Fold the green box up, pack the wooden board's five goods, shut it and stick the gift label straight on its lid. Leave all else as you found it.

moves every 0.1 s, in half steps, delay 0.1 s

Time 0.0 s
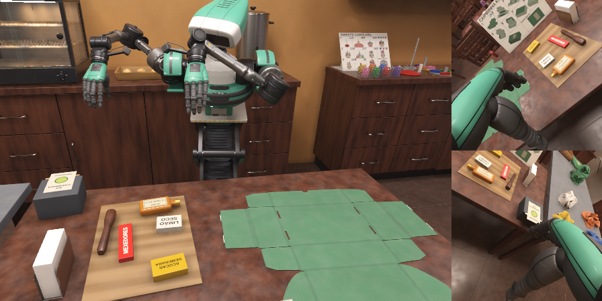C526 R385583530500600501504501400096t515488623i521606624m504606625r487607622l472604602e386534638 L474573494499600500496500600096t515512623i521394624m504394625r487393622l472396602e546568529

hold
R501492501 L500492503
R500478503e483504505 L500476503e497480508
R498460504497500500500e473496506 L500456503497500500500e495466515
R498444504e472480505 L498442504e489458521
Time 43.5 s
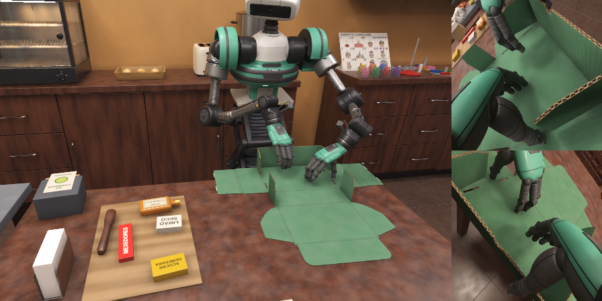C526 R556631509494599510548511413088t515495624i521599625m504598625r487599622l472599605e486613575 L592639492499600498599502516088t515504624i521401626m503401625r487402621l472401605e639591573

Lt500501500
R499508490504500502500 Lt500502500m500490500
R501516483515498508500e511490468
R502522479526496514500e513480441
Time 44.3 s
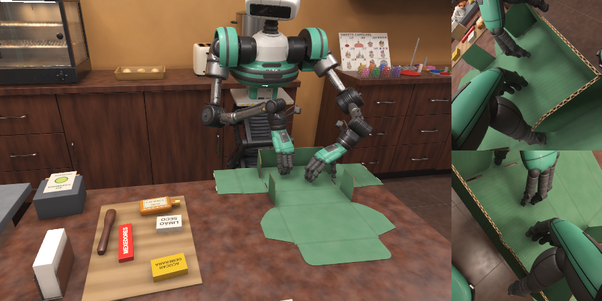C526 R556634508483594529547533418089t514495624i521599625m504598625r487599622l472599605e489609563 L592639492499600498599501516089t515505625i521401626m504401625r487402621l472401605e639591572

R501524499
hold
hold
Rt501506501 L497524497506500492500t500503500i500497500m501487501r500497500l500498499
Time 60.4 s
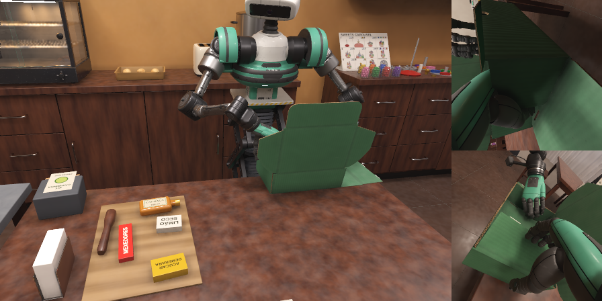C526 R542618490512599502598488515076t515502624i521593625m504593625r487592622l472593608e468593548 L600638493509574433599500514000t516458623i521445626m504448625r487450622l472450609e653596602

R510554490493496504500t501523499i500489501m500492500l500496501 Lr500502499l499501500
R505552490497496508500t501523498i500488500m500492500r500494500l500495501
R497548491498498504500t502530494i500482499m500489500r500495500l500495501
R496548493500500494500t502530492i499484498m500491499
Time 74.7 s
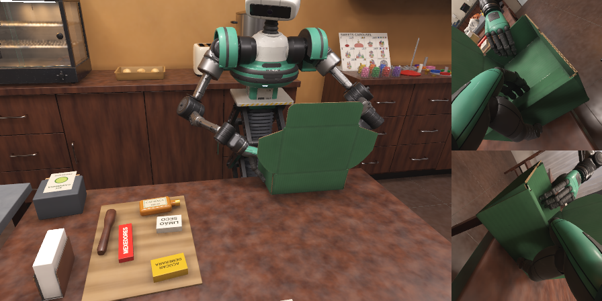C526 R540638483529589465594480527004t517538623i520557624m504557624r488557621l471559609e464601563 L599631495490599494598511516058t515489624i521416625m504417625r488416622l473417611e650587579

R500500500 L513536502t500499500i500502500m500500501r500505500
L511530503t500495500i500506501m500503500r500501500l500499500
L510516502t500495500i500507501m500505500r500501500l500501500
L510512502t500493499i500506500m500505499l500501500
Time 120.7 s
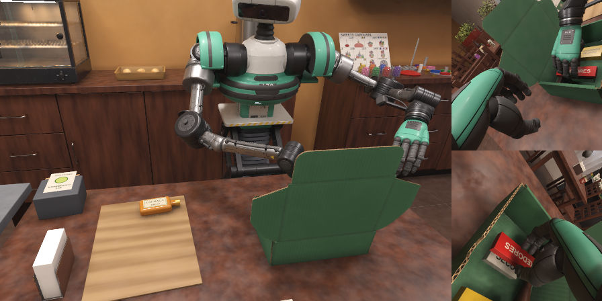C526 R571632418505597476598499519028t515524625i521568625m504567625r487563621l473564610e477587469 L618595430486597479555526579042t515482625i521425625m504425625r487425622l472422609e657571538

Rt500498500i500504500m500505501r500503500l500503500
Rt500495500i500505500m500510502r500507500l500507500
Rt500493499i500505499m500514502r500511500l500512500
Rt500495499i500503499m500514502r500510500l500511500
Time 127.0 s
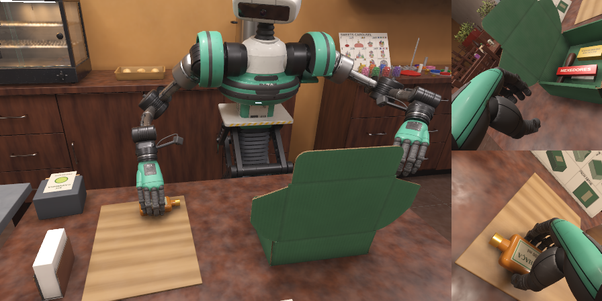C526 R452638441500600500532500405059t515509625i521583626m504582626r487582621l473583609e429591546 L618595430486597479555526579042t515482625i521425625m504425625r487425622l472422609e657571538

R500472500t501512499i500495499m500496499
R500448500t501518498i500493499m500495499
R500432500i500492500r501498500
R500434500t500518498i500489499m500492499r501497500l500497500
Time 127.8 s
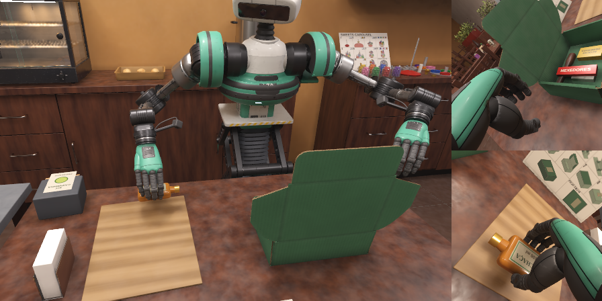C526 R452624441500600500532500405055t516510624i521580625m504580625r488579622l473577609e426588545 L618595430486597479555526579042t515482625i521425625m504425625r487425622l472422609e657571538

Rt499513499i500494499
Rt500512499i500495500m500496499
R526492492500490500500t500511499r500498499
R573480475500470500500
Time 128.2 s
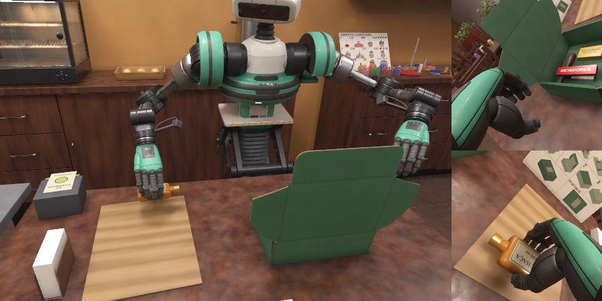C526 R452624441500600500532500405056t515510624i521581625m504580625r488579622l473577609e426588545 L618595430486597479555526579042t515482625i521425625m504425625r487425622l472422609e657571538

R610470462500452500500
R623468458500446500500r500499500
R623468461499448499500
R618466465499450499500e496480385
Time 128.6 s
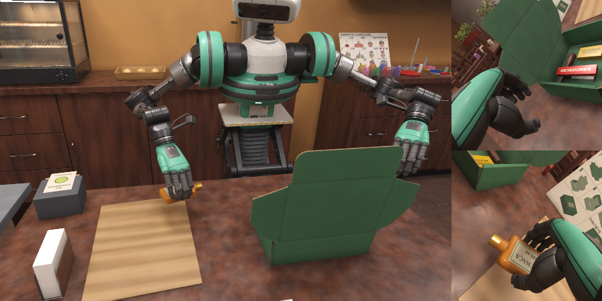C526 R474619434499600501561501421056t515509624i521581625m504580625r487579621l473577609e421584528 L618595430486597479555525579042t515482625i521425625m504425625r487425622l472422609e657571538

R616468465499450499500e522500386
R616468462499450499500e550522387
R619470460499448499500e573532388
R623476461500448497500e590532391
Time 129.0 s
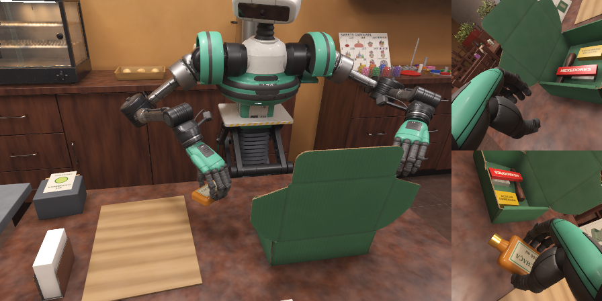C526 R497613427499600500585501447056t515509624i521581625m504580625r487579621l473577609e425583505 L618595430486597479555525579042t515482625i521425625m504425625r487425622l472422609e657571538

R627484463500446497500e602524396
R629488461499446499500
R629494461499446499500
R627496463497446497500
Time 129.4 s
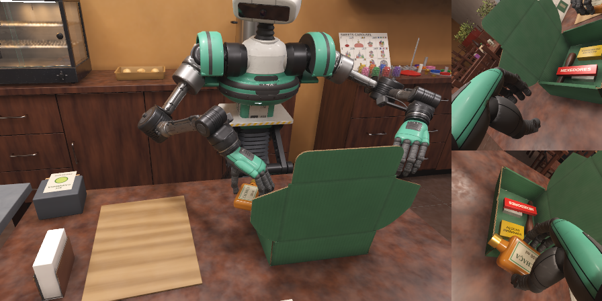C526 R523611418499600501598501482056t515509624i521581625m504580625r487579621l473577609e445588483 L618595430486597479555525579042t515482625i521425625m504425625r487425622l472422609e657571538

R617508467497450497500
R594532472499460499500
R564562481499472499500
R530586491
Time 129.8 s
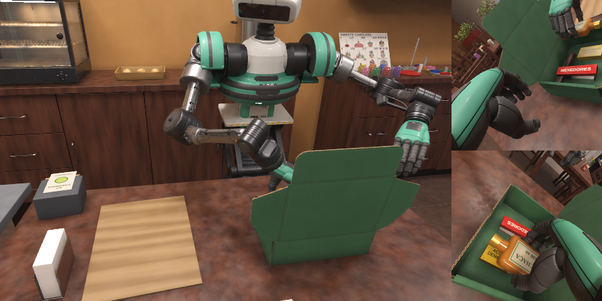C526 R544615412499600501599501515056t515509624i521581625m504580625r487579621l473577609e468584468 L618596430486597479555525579042t515482625i521425625m504425625r487425622l472422609e657571538

R507590499
R499576501
R499550501t499507500i500497500m500498500r500499500
R500524500500500500500t500501500i500499500m500499500r500499500
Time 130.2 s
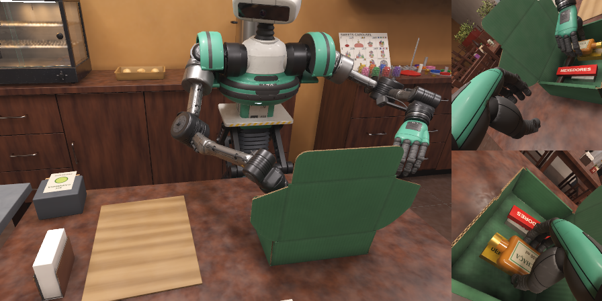C526 R547631411500600500598500518056t515509624i521581625m504580625r487579621l473577609e474587470 L618595430486597479555525579042t515482625i521425625m504425625r487425622l472422609e657571538

Rt500499500i500501500m500501500r500501500l500501500
R497508500t500499500i500502500m500502500r500502500l500502500
Rt500499500i500503500m500503500r500503500l500503500
Rt500498500i500503500m500503500r500504500l500503500
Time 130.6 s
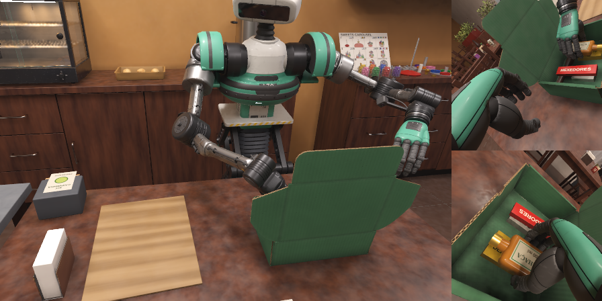C526 R547634411500600500598500519060t515507624i521582626m504581625r487580621l473578609e475588470 L618596430486597479555526579042t515482625i521425625m504425625r487425622l472422609e657571538

Rt500494500i500507500m500508500r500510500l500510500
Rt500496500i500507500m500508500
Ri500505500
Rl500504499
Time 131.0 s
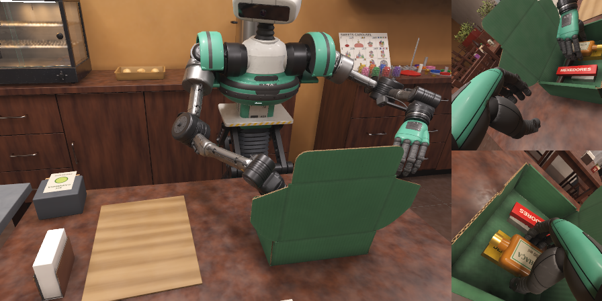C526 R547634411500600500598500519070t515503624i521589626m504588625r487589622l473588609e475588470 L618595430486597479555526579042t515482625i521425625m504425625r487425622l472422609e657571538

hold
Re489490494
Re481482488
R500498500
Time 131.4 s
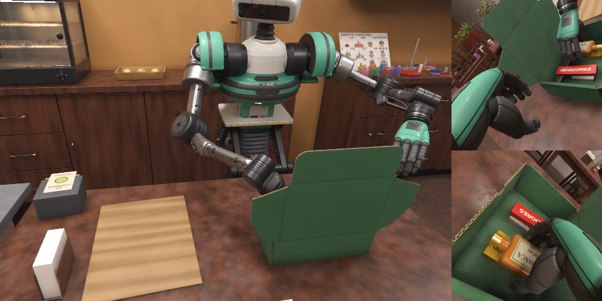C526 R547634411500600500598500518073t515503624i521590626m504590625r487590621l473591609e474588470 L618595430486597479555526579042t515482625i521425625m504425625r487425622l472422609e657571538

hold
hold
hold
R500474500 L464470488489486505500t500503500i500497500m500497500r500497500l500497500
R499446501e488482490 L427440475476472509500t500502500l500498500
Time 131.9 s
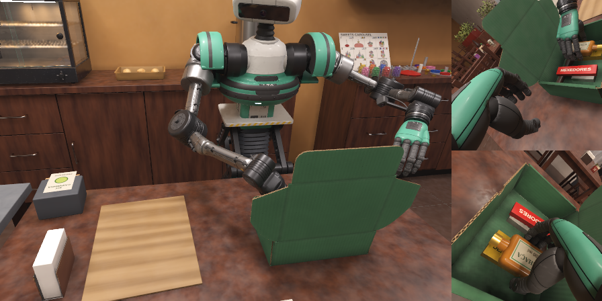C526 R547634411500600500598500518073t515503624i521590626m504590625r487590621l473591609e472586469 L618595430486597479555526579042t515482625i521425625m504425625r487425622l472422609e657571538

R499414501e483472485 L405424469470466512500t500507500i500492500m500492500r500492500l501495500
R494402500501502499500t500502500i500498500m500498500r500498500l499500500 L402424469470466512500t500502500i500498500m500499500r500498500l500499500
R476408495513514490500t500505500i500499500m500499500 L402426469470466512500t500506500i500494500m500495500r500494500l500494500
R454428492525528482500t500503500i500499500m500498500r500498500l500498501 L406426465470466512500t500502500i500499500m500499500r500499500l500498500
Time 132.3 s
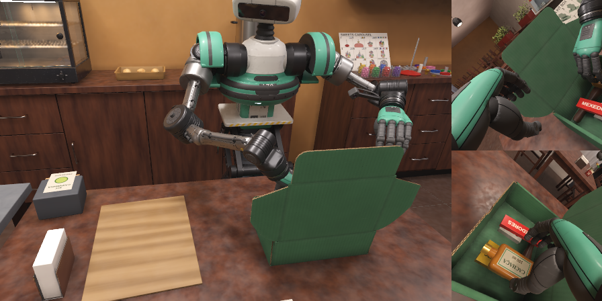C526 R546616411501600501599499517071t515504624i521589626m504590625r487590621l473590609e470581466 L599580422486589456532546583052t515487625i521420625m504420626r487419622l472418609e655575534

R435456490533540477500t500503500i500499500m500499500r500497500 L410436451471468510500t500507500i500493500m500493500r500493500l500493500
R427474489538544473500t500507500i500496500m500497500r500495500l500497500 L413446437474470508500t500502500i500498500m500498500r500498500l500499500
R424486489539546471500t500504500m500495500r500496500 L423462421479474504500t500507500i500493500m500493500r500493500l501497500
R424486489539546471500t500505500i500496500m500495500r500495500l500497500 L433474412482476501500t500510500i500490500m500490500r500490500l500492497
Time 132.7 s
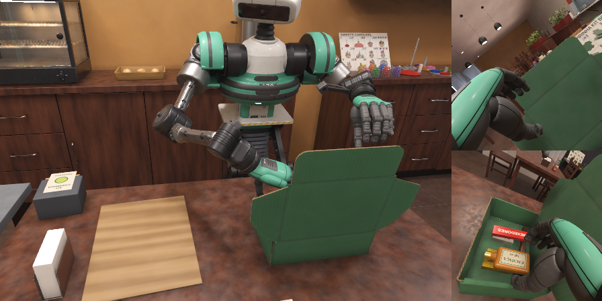C526 R534607410521596521597482487063t515510624i521587626m504587625r487585621l473587610e460582469 L581567411492578438511563577062t515492625i521415625m504415626r487414622l472413610e640588517

R427486489539546471500t500502500i500496500m500495500r500497500l500498500 L442490409484480501500t500515499i500485500m500485499r500485500l499486494
R425488491539544471500t500502500i500499500m500499500r500496500l500496500 L449504416484484501500t500517498i500484499m500483500r501485500l499484493
R427488492538544473500t500508500i500496500m500498500r500497500 L469532438486490500500r501489500
R427488492539546474500t500504500i500496500m500495500r500496500l500497500e449512548 L490552460490494498500r500494500
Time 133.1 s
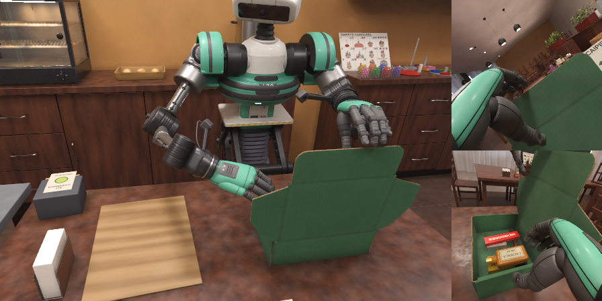C526 R520604408548581534582472450056t515513624i521583626m504583625r487581621l473583609e450587478 L570565393500571429500571571096t515509624i521396625m504397626r487397622l472400605e621591501

R432486489540546473500i500495500l500497500e453510547 L502544482
R440486485539544471500t500501500i500495500m500495500r500497500l500497500e463510546
R451486477536544471500t500503500i500498500m500499500
R460486469538546473500t500509499i500496499m500499499r500498500l500498500
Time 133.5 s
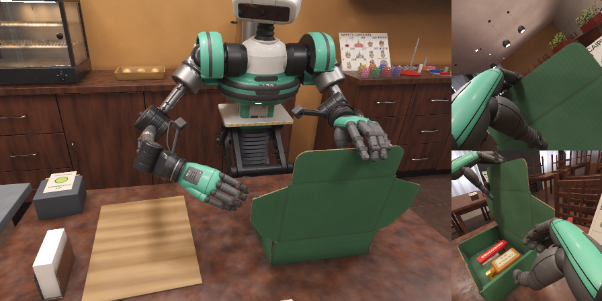C526 R509601406570562535559476423047t515517624i521578626m504578625r487578622l473580609e441589487 L570572389501569427500573569096t515513623i521394624m504394626r487393622l472396602e617594502

R473484460539546471500t499500500i500499500m500499500
R484482451539544471500t500504500i500496500m500497500
R498482442538544473500t500496500i500500501m500498500
R503482436538546473500t500498500m500499500
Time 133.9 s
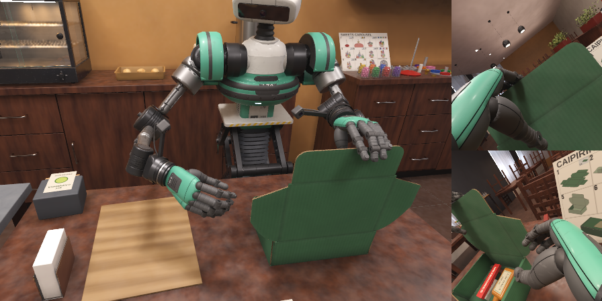C526 R503596396592535520524494403039t515521624i521574625m504575625r487576622l473578609e439591492 L570572389501569427500573569096t515513623i521394624m504394626r487393622l472396602e617594502

R508480435538546473500i500501500
R509480439536544474500 Li500501500
R507486461522528482500
R503494486507512493500 Li500501500
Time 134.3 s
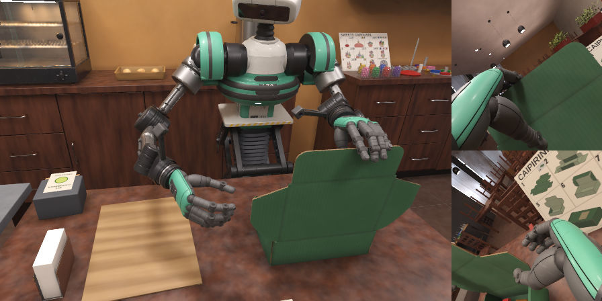C526 R505592382599515497494518402041t515519624i521575626m504575625r487576622l473578609e440591490 L570572389501569427500573569096t515513623i521394624m504394626r487393622l472396602e617594502

R501500499 L500500500
hold
hold
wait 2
R503500500
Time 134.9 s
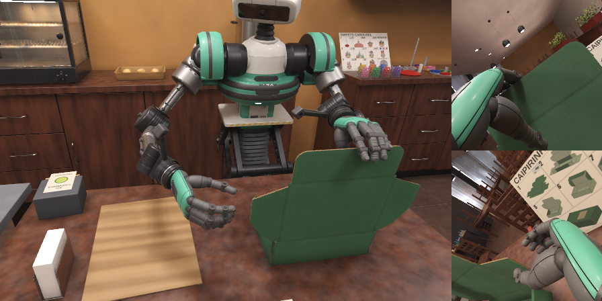C526 R505591381599514494492519402041t515519624i521575626m504575625r487576622l473578609e440591490 L570572389501569427500573569096t515513623i521395624m504394626r487393622l472396602e617594502

hold
hold
hold
L500506500
L501512504
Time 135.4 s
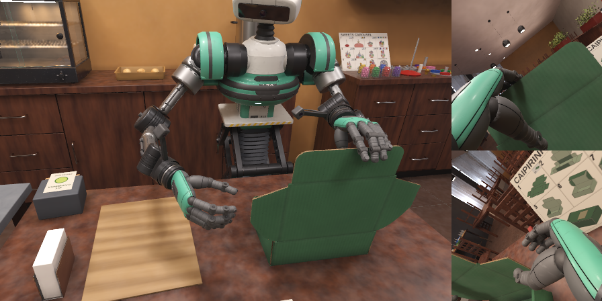C526 R505591381599514495492519402041t515519624i521575626m504575625r487576622l473578609e440591490 L570572389501569427500573569096t515513623i521395624m504394626r487393622l472396602e617594502

L496516523496500501500
L492516541492500500500i500502501
L490522548489500500500i500504502
L492530546487500501500e508530550
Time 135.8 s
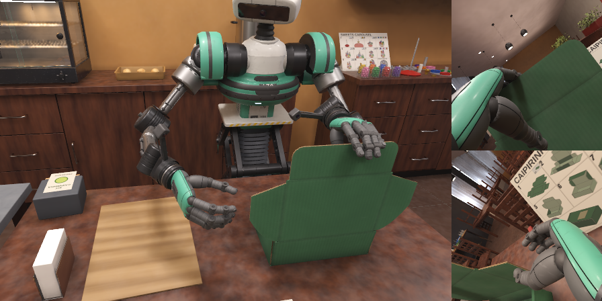C526 R505591382599514495492519402041t515519624i521575626m504575625r487576622l473578609e440591490 L569574394501565424500576565096t515513623i521389622m504394626r487393622l472395602e617597506

L493540537483500499500i500510503e503534555
L494550525477500499500i500514505e490540562
R500502497503500500500 L495560515476500501500i499515505
L497568508476500501500i499516506l500505503
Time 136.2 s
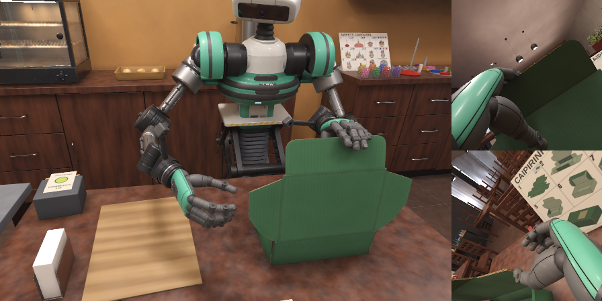C526 R505591382599514495492519402041t515519624i521575626m504575625r487576622l473578609e440591490 L567576402501551414500586551096t515513623i521387621m504394626r487393622l472391599e617604516

L497572503476498501500i499517506l499505503
L497558506476500501500i500514504l499504502
L498552524492502500500l499500500
L500548535508500500500l501500500
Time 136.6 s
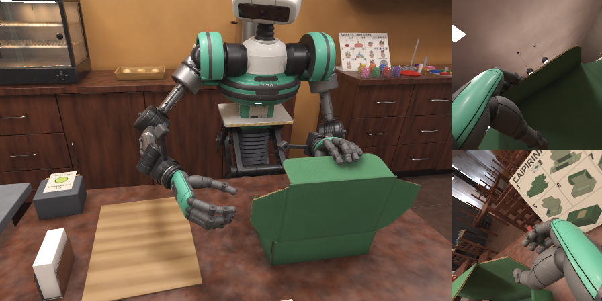C526 R505592381599514495492520402041t515519624i521575626m504575625r487576622l473578609e439590490 L567588404501536407500593536096t515513623i521401626m504393626r487393622l472397603e608612529

L502540528518500499500l501500500
L502534511521500499500i499510502l501500500
L504530499523500501500i498511502l500499500
L504528496523500501500i498512503
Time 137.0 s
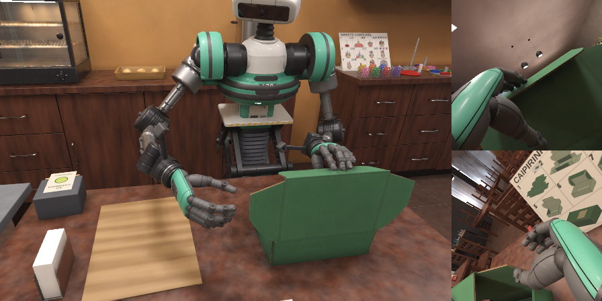C526 R505591382599514495492520402041t515519624i521575626m504575625r487576622l473578609e439590490 L567594409501546411500589546096t515513623i522397625m504392625r487393622l472397603e610613534

L503522497m500502500
Li499511502
Li499508501l499499499
Li500506501
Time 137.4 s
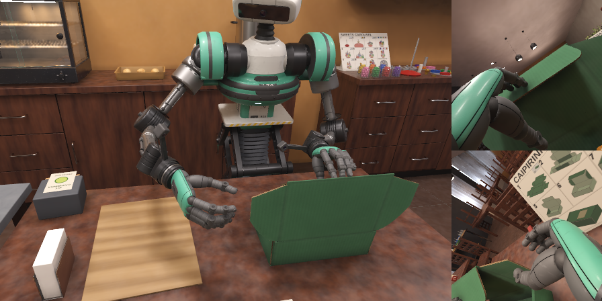C526 R505591382599514495492520402041t515519624i521575626m504575625r487576622l473578609e439590490 L567597409500552415500585552096t515513623i520403626m504394625r487393622l473397603e612612533

Li500506501
L506500500504500499500i500507502
L529482514516506499500i500506501
L553464530527512499500i500505501
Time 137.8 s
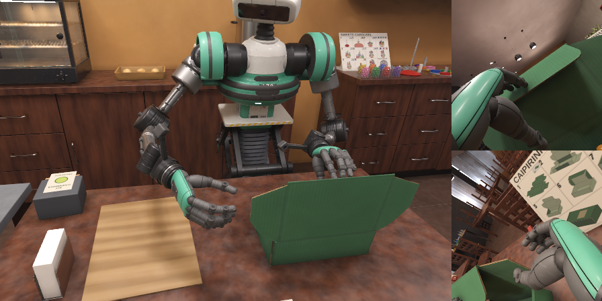C526 R505591382599514495492520402041t515519624i521575626m504575625r487576622l473578609e439590490 L568597409500554416500584554096t515513623i520404627m504394625r487393622l472399604e612612533

L567452539534516498500i500501500
L571454538537516498500t500497501i500501500m500503500r500503500l500503501
L581468528541518505500t500495502i500495499m500505500r500505500
L590486517545518516500t500493502i500494499m500507500r500507500l500504502
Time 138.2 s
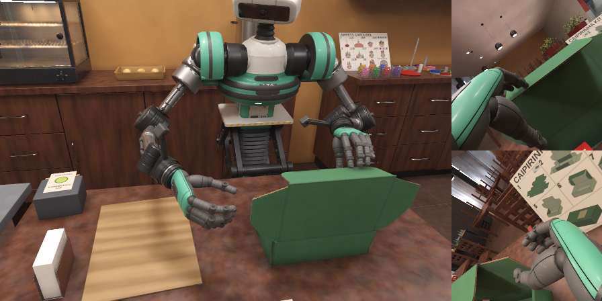C526 R505591382599514495492520402041t515519624i521575626m504575625r487576622l473578609e439590490 L581588417492571430507570571096t515511623i521405627m504396625r487395622l473402605e635599531

L596500503545518524500t500489501m500511500r500511500l499505502e599374514
L599512495544516530500t500488500i500498499m499512500r500511500l499506502e577378515
L602518489544510535500t500490499i500498499m499513500r500511500l499510502
L600516483540506542500t500491499i500498499m500512500r500511500l500510500e522454506
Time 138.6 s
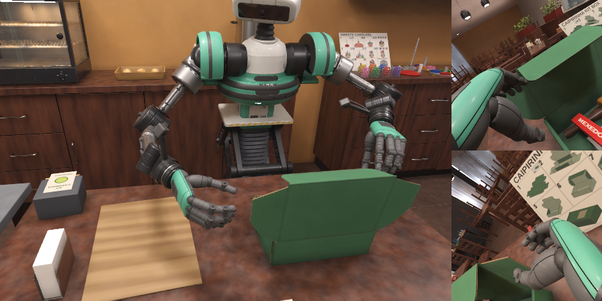C526 R505591382599514495492520402041t515519624i521575626m504575625r487576622l473578609e439590490 L599590419472586457507546588079t515498625i521400626m504408625r487407622l473412609e654575534

L590510481534502551500t500489500m500512500r500511500l499507499e503494497
R500500500 L577508480528498556500t500487500m500512500r500511500e492518491
L564508478522494559500t500496500i500498499m500499500r500496500l499489499
L554508476519490561500t500493500i500503501m500499500r500494500l500490500
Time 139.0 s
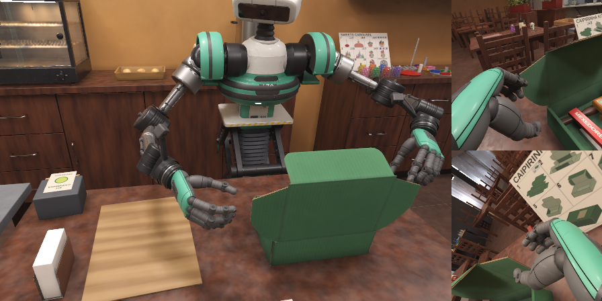C526 R505591381599514495492520402041t515519624i521575626m504575625r487576622l473578609e439590490 L615592416441577476495526596059t515485624i521401626m504422625r487421622l472421609e657571534

L543508476518484560500t500499500i500500499m500503500r500504499l500503500
L533506474517480559500t500497500i500503499m500505500r500505499l501509500
L522504471517478556500i500504498m500505500r500505500l500509499
L512502469517476556500r500504500l500502499
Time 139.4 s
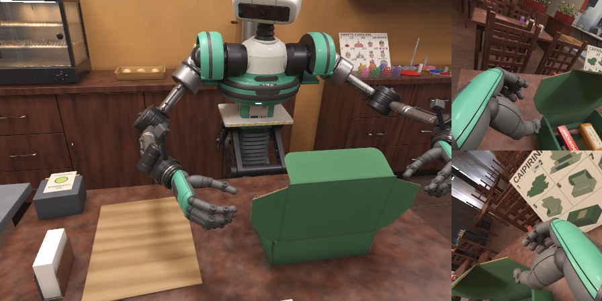C526 R505591381599514495492520402041t515519624i521575626m504575625r487576622l473578609e439590490 L622592411418553477479510597055t515483624i521404627m504423625r487421621l473420610e652578530

L501500469517472556500t500499500i500506499l500501500
L491500467518470554500i500511500
L489498474514474541500i500512500
L493498487i500511500
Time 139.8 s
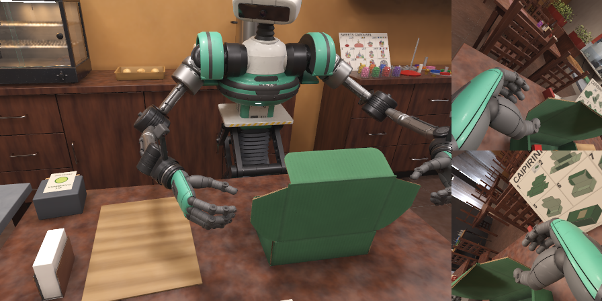C526 R505591381599514495492520402041t515519624i521575626m504575625r487576622l473578609e439590490 L623591403409518463460484590047t515482624i521416626m504425625r487424621l473422609e649583528

L500498497501496504500t500495500i500499500m500501500
Lt501488498i500501500m500503499
Lt500501500i500501500m500500501
Li500505500m500499500
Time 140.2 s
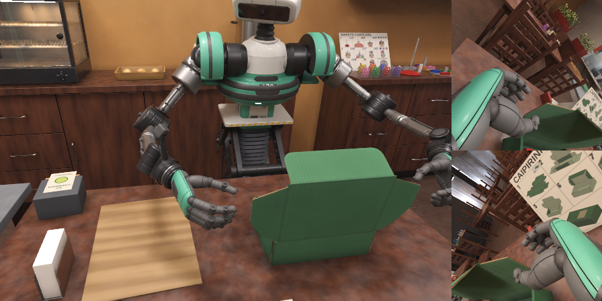C526 R505591381599514495492520402041t515519624i521575626m504575625r487576622l473578609e439590490 L622591402409514460458480589037t516475624i521420626m504426625r487424621l473422609e648583528

R503500500t500502500i500497500m500498500r500497500l500498500 L496500498t499504501i500502500m500501500r500503500l500502500
R526502498t500503500i500498500m500499500l500497500 L475504491i500505500l500503500e497498491
R551506496t500508499i500496499m500498500r500494500l500494500 L454506480t500497500i500501500m500501500r500505500l500505500e492500480
R564508495t500503500i500496500m500496500r500496500l500497500 L441508473t501493499i500504500m500502500r500504500l500505500e487502474
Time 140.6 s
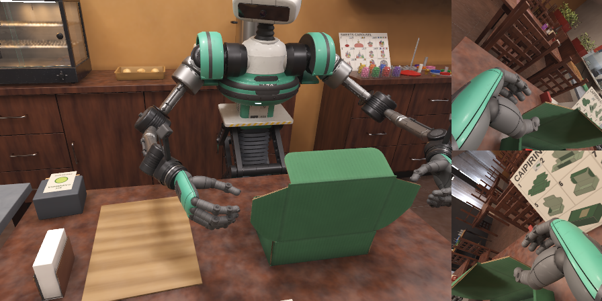C526 R507592381599514495492520402039t515520624i521573626m504574625r487574622l473576609e440591490 L621591401409514460458481589039t515479624i521424626m504427625r487426621l473424609e648583527

R561510495t500503500i500495500m500495500r500495500l500496500 L443510474t500496500i500504500m500504500r500504500l500503500
R540506496t500502501m500495500r500495500l500496500 L462504483t500496500i500506500m500505500r500505500l500504500
R518502499i500495500m500495500r500495500 Lt499498500i500506500m500505500r500505500l500505500
Rt500503500i500495500m500495500r500495500l500495500 L499498499t500497500i500506500m500505500r500505500
